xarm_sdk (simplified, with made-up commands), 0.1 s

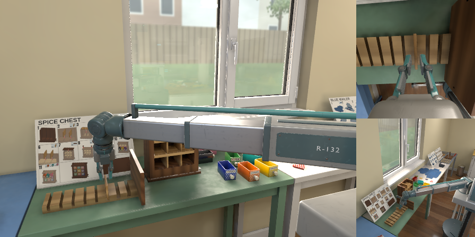R 657 636 897, 31 0 -95, 1 -100 0, 20. Base. Camera -250 652 1318, 92 -31 -23, -32 -95 0
arm.set_servo_cartesian([656.9, 636.2, 896.5, 180.0, -18.1, 0.4])
arm.set_gripper_position(177)
base.move(0.0, 0.0, 0.0)

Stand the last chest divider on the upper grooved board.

arm.set_servo_cartesian([656.9, 636.3, 891.6, 180.0, -18.1, 0.4])
